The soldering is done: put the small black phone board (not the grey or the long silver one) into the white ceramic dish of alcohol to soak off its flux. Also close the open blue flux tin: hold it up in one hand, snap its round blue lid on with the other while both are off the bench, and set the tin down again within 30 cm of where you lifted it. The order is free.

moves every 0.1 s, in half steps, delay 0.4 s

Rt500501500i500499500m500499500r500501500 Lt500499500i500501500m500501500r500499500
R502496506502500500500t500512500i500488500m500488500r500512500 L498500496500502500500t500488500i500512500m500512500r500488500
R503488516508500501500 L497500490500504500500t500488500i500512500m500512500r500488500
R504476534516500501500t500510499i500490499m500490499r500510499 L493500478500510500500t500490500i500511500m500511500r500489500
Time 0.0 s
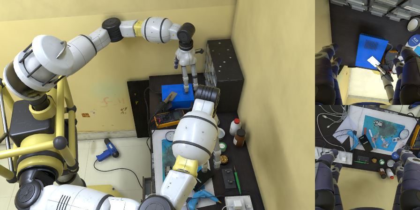C549 R532791440500600500476500597202t529383735i529616735m471616735r471384735e485735335 L522823595500600500524500403202t530617735i529383734m471383734r471617734e412755634

R507462553524498501500t500506499i500490499m500490499r500510499 L488500463500514500500t500494500i500511500m500511500r500489500
R510448569532498502500t500505500i500489500m500489500r500511500 L485500449500520500500t500495500i500511500m500511500r500489500
R513438579538498500500t500506500i500488500m500488500r500512500e504508504 L480500439500526500500t500495500i500511500m500511500r500489500
R517432583542498501500t500508500i500488500m500488500r500512500e502508500 L478500429500530500500t500493500i500511500m500511500r500489500
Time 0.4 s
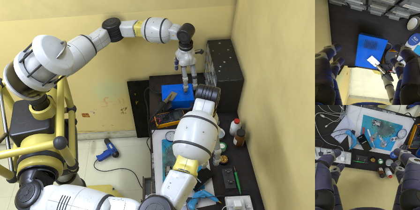C549 R532788444500600505476495597182t529396735i529603735m471603735r471396735e485735336 L521823592500600500521500402182t530604735i529396735m471396735r471604735e412755634

R517430581542498501500t500508500i500488500m500488500r500512500 L477498426500530502500t500492500i500511500m500511500r500489500
R517428577542500501500t500508500i500488500m500488500r500512500 L479500427498530502500t500492500i500511500m500511500r500489500
R521424575542500499500t500508500i500488500m500488500r500512500 L479500425498530502500t500492500i500511500m500511500r500489500
R523420574542500497500t500509500i500488500m500488500r500512500 L477500424498530502500t500491500i500512500m500512500r500489500
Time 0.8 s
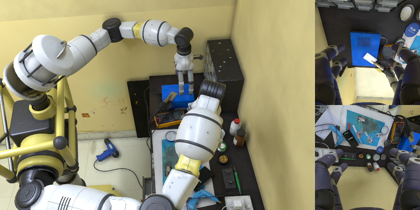C549 R535776460498596529475472593158t529405734i529588734m471588734r471411734e486736338 L518823580501600501503501400160t530596735i529410735m471410735r471589735e413755633

R528418568542502497500t500510500i500488500m500488500r500512500e504520500 L477498424498530502500t500491500i500512500m500512500r500488500
R532418564542504497500t500510500i500488500m500488500r500512500e502522496 L477500426498530502500t500490500i500512500m500512500r500488500
R534416560542502497500t500510500i500488500m500488500r500512500e504524500 L479502427498530502500t500490500i500512500m500512500r500488500
R536416560542504495500t500510500i500488500m500488500r500512500e506528504 L477500426498530502500t500490500i500512500m500512500r500488500
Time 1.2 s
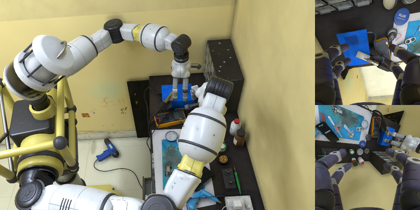C549 R538762475497586550474451583135t529414734i529575734m471575734r471425734e487738340 L514823567501600501484501401138t530586735i529423735m471423735r471577735e415756631

R541418557542506495500t500511500i500488500m500488500r500512500e506532504 L478498429498530502500t500491500i500512500m500512500r500488500
R547418557543506493500t500512500i500488500m500488500r500512500e505534508 L477500426498530502500t500489500i500512500m500512500r500488500
R553420551541508491500t500512500i500488500m500488500r500512500 L478498429498530502500t500489500i500512500m500512500r500488500
R557424552541510489500t500512500i500488500m500488500r500512500 L477502426498530502500t500488500i500505500m500505500r500495500
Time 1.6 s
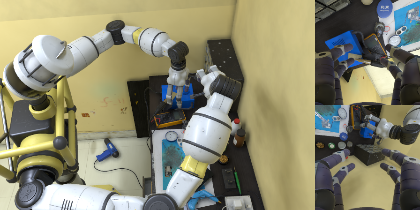C549 R544744489498570571474431567107t529428734i529560734m471560734r471440734e488741343 L509823552501600501463501407109t530573735i529438735m471438735r471562735e419756627

R561426554541512487500t500512500i500495500m500495500r500505500 L477504424498530500500t500488500i500505500m500505500r500495500
R565432552539514484500t500512500i500495500m500495500r500505500 L479514427498530500500t500487500
R571438557539516482500t500512500e506538526 L479526427498530502500t500497499i500507499m500507499r500493499e524508471
R573448557537518480500t500502500i500493499m500493499r500507499e506536526 L480548437498526502500t500490497i500518496m500518496r500482496
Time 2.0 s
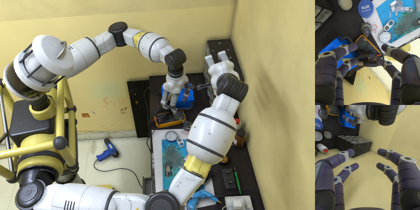C549 R554727501503549587473417548076t529443734i529545735m471545735r471455734e489745347 L504823536500600501443501418081t529559735i529453735m471453735r471548735e423755622

R573460557534520476500t500509497i500482495m500482495r500518495 L483564447498522500500t500494499i500506499m500506499r500494499
R568472558530522474500t500505499i500494499m500494499r500505499 L487576459498518500500t500488498i500510497m500510497r500490497
R560480562526524472500t500511498i500491498m500491498r500509498 L490582467498514500500t500502501i500489502m500489502r500510502
R551492557522524471500t500497502i500511503m500511503r500489503 L493574478498508500500i500490502
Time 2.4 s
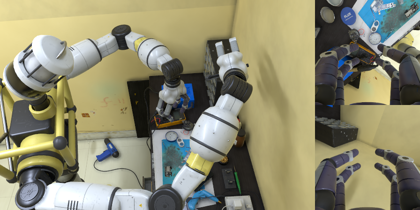C549 R570711514515523596466410527053t529459734i529538734m471538734r471462734e491752357 L499828520500600501426500433058t529546734i529462733m471462733r471538733e430757613

R537498552518522471500 L493564484498506500500
R523504544513516477500t500495502 L495546488498506500500t500502501
R514504529509512483500 L497532492m500499500
R507504516507508490500 L498516496
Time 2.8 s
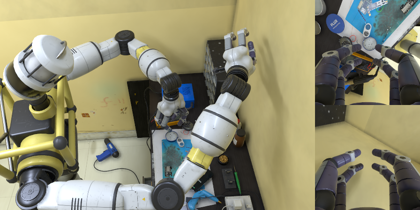C549 R582705525528505596454413518034t529467733i529527732m471527732r471472732e492758364 L497842513500600501419500441052t529540733i529463733m471463733r471537733e432763610

hold
L500500500
hold
hold
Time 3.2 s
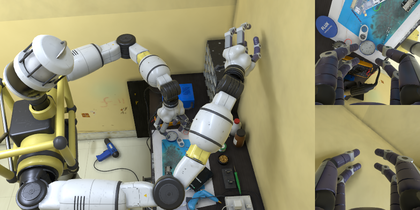C549 R587705533537493593443420516051t529461735i529538734m471538734r471462734e492764371 L496851510499600500417500444061t529544735i529457734m471456734r471543734e433769609

hold
L500508502498500500500
L502518502496500500500
L502534502494500502500
L502542502494500502500
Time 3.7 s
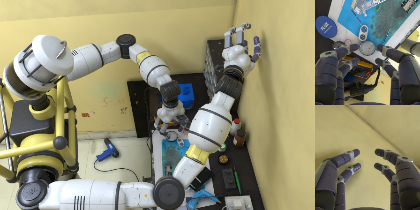C549 R587705533538491592443420516051t529461735i529538734m471538734r471462734e492765371 L496852510500600500417500444061t529544735i529457734m471456734r471543734e433770609

L500542502494500500500
L500536500
L498528498
L500522498500500500500
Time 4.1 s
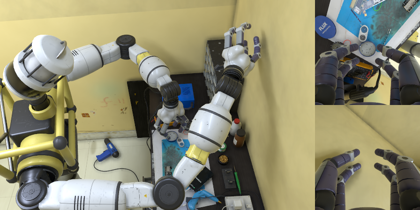C549 R587705533538491592443420516051t529461735i529538734m471538734r471462734e492765371 L497855510499600498417498444061t529544735i529457734m471456734r471543734e432772610

L500512500
hold
hold
Lt500494500i500505500m500505500r500494500
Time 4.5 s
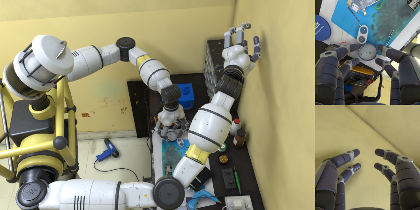C549 R587705533538491592443420516051t529461735i529538734m471538735r471462734e492765371 L497863510499600495417497444061t529544735i529457734m471456734r471543734e431777611

Lt500488500i500512500m500511500r500488500
Lt500488500m500511500r500488500
Lt500489500i500511500m500512500r500489500
Lt500499499i500502499m500501499r500498499
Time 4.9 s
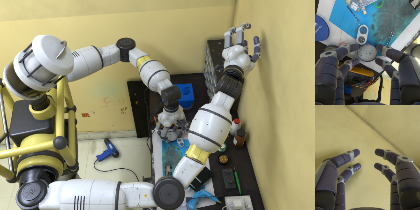C549 R587705533538491592443420516051t529461735i529538734m471538735r471462734e492765371 L497864510499600495417496444061t529544735i529457734m471456734r471543734e430778611

Lt500499498i500504498m500503498r500496498
Lt500499498i500505497m500504497r500494497
Li500506498m500505498r500493498
Lt500498499i500507498m500506498r500492497
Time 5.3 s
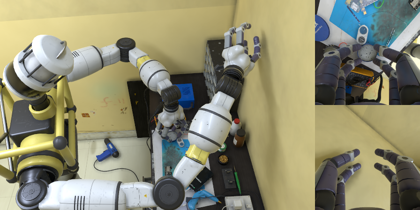C549 R587705533538491592443420516051t529461735i529538734m471538734r471462734e492765371 L497864510499600495417497444038t530531735i529467735m471467735r471533735e430777611

Lt500497499i500508498m500507498r500490497
Li500509498m500508498r500489497
L500496500t500496499i500510497m500510497r500488496
L500488500i500511497m500511497r500487496
L500482500t500495499i500512496m500512497r500486496
L500476500i500513496m500512496r500485495
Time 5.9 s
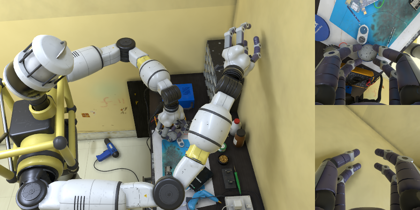C549 R587705533538491592443420516051t529461735i529538734m471538735r471462734e492765371 L497864510499600495417496444035t530529733i529468734m471467733r471533734e430778611

L500468500
L500460500
L500460500t499494498
L500470500
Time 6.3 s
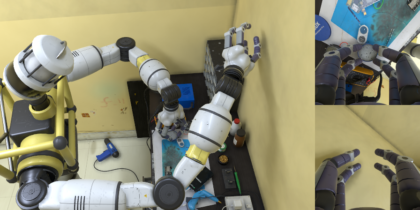C549 R587705533538491592443420516051t529461735i529538734m471538734r471462734e492765371 L497861510499600495417497444035t530529733i529469734m471469733r471533734e431776612

L500484500
L500496500
hold
hold
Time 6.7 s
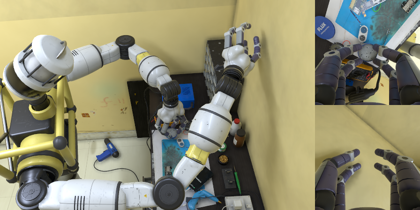C549 R587705533538491592443420516051t529461735i529538734m471538734r471462734e492765371 L497854510499600495417497444035t530529733i529469734m471469733r471533734e431773612

R496508508498500496500e500492494 L500488500500502500500
R487520515494502494500e500496492 L500472500e500480502
R474540528491504489500e501500492 L500444498500504500500
R463556542487504483500e500498492 L500418496502508500500
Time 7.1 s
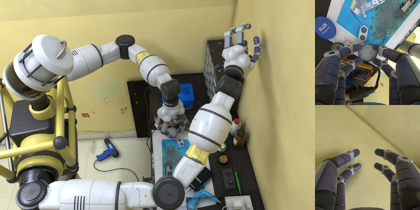C549 R587705533538491592443420516051t529461735i529538734m471538734r471462734e492765371 L497853510499600495417497444035t530529733i529468734m471469733r471533734e431772612

R459580548483506477500 L497402492502510500500
R465592542486506473500 L497394490502510500500
R481600517492506469500 L497388484502510500500
R501604488500506466500 L497390480502510500500
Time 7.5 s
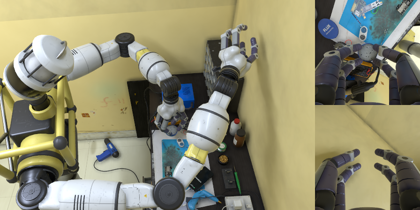C549 R584711537539493592438424521051t529461735i529538735m471538735r471462734e492764370 L497845510499600495416497446035t530529733i529468734m471469733r471533734e431769612

R521594451512502469500 L497390478502512502500
R531580428520498473500 L497388478502512502500
R536556402525494478500e498460410 L495386478502510502500
R525542395525490482500e497452420 L493392478502510500500e506430470
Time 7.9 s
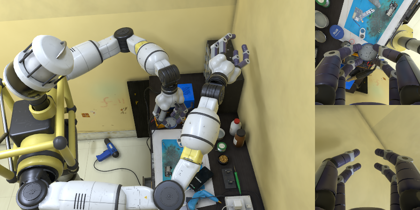C549 R579732543543491590424443530051t529462735i529538735m471538735r471462734e491776367 L496820507500600496412498453035t530529733i529468734m471469733r471533734e433755609

R514536397521488485500e494470434 L495396482502510500500e498408470
R506528410519488487500e495492452 L497412482502508500500e488396475
R502516434515492491500e496502470 L497434488500506500500e485410481
R501508460508494493500e497504484 L498458494500504500500e489446489
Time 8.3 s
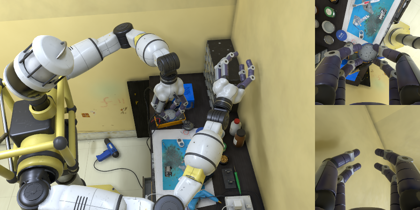C549 R584744525537469587414453520051t529462735i529538735m471538735r471462734e490777352 L495797503500600497408498460035t530529733i529468734m471469733r471533734e435742603

R501500484 L500480498e494476496
hold
R502498500
R502498500
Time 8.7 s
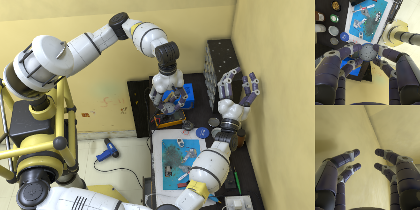C549 R584748511529458586410457509051t529462735i529538735m471538735r471462734e489777345 L494784500499600498406499465035t530529733i529468734m471469733r471533734e433727599

hold
hold
hold
R502498498
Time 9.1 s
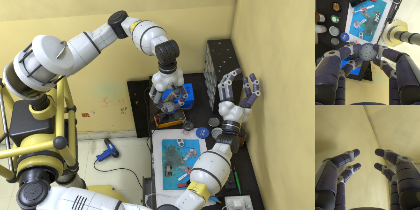C549 R584748510528457586410458508051t529462735i529538735m471538735r471462734e489777344 L494782500499600498406499465035t530529733i529468734m471469733r471533734e432724599

hold
hold
hold
hold
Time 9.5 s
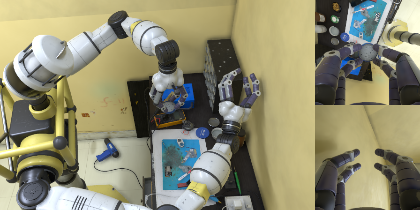C549 R585748510528457586410458509051t529462735i529538735m471538735r471462734e489777344 L494782500499600498406499465035t530529733i529468734m471469733r471533734e432724599

R493504492500496498500 L500496500
R483506479498492496500 L500492500
R469512456496484494500 L500484500
R456514437497476492500 L500478500500502500500
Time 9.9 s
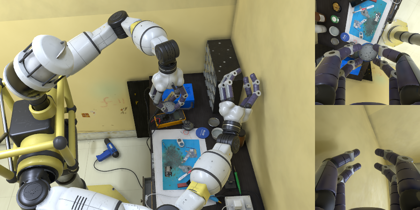C549 R585748510528457586410458509051t529462735i529538735m471538735r471462734e489777344 L494782500499600498406499465035t530529733i529468734m471469733r471533734e432724599

R449518421497470490500 L498470500
R441518412499466490500e489460451 L500464498500502500500
R439514410502466494500e491472459 L500456496502504500500e489458487
R438514408506466496500e488488463 L498448496502504500500e483438483
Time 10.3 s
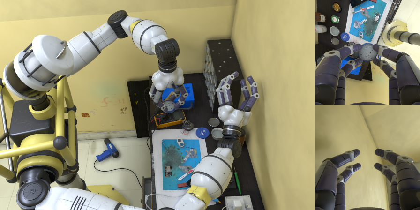C549 R579750502519457588408461501051t529462735i529538735m471538735r471462734e488773337 L494780500499600497406499465035t530529733i529468734m471469733r471533734e432723598

R438510410510468499500 L499440492500506500500e485442483
R436512410514468501500 L497444492500508500500e491462481
R435508414520470505500 L499446490500508498500e487456479
R433506416524472507500 L497446486502508498500e481446477
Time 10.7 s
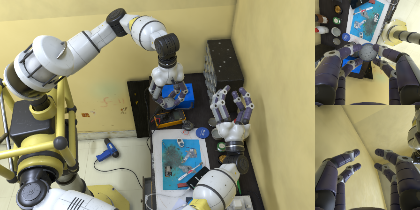C549 R566753484499455589408465481051t529462735i529538735m471538735r471462734e485768326 L494771500499600498405499468035t530529733i529468734m471469733r471533734e430716596

R423502419529476510500 L495444482502510498500e486450473
R420502427533478512500 L493448478500512500500e494466472
R418506439535480512500 L496452474500510500500e498472470
R417504449537482512500 L494454468500508500500e492462463
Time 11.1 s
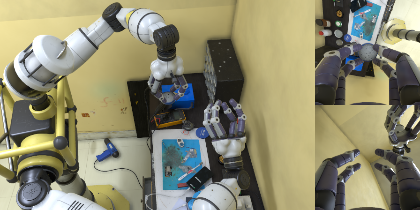C549 R554755467486447583415464463051t529462735i529538735m471538735r471462734e483771319 L494761498500600498404499472035t530529733i529468734m471469733r471533734e428709593

R416498459539488512500 L490456461502506498500e484450461
R412500470539490512500 L489460459502506498500e487454459
R411500482539492512500 L491462457500506498500e494468462
R408502492539492510500 L491466457e500480462
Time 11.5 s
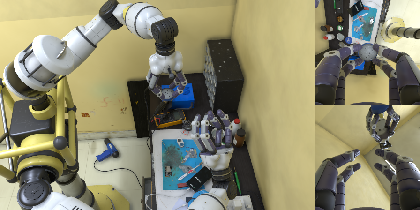C549 R535754451483427566425467443051t529462735i529538735m471538735r471462734e477783309 L493749492500600498402499481035t530529733i529468734m471469733r471533734e426699585

R406500502541496511500 L489468457500502500500e501482460
R403498510541498511500 L489470453500504500500
R398500522542500509500 L489470451
R400502528540502506500e505580582 L489472451500502498500
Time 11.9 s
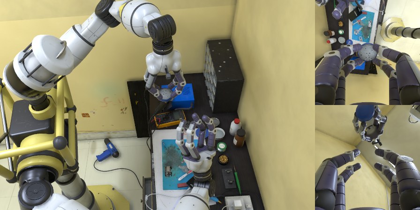C549 R517754446489411545430475433051t529462735i529538735m471538735r471462734e473796308 L490741484500600498401500484035t530529733i529468734m471469733r471533734e425692577

R404502534538504506500e506574593 L487476451500502498500
R414500535534504506500e504566592 L487480449
R436500528524502503500e501550576 L487488447500502498500
R459500517514500501500e499530550 L489496445
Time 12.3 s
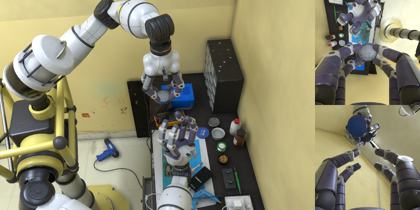C549 R498753448496402519431489429051t529462735i529538735m471538735r471462734e473812320 L488735474500600499401500486035t530529733i529468734m471469733r471533734e425688567

R482500507506500498500e501510522 L487506447498502500500
L489512455
R500500502 L492518463
L494516472
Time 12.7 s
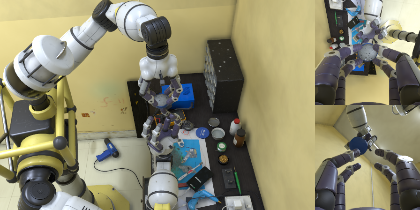C549 R485753452501400502429498430051t529462735i529538735m471538735r471462734e473822333 L486732465500600499401500487035t530529733i529468734m471469733r471533734e425686560

L493516480
R500500500500500500500 L495518488
L500520494
L500520498
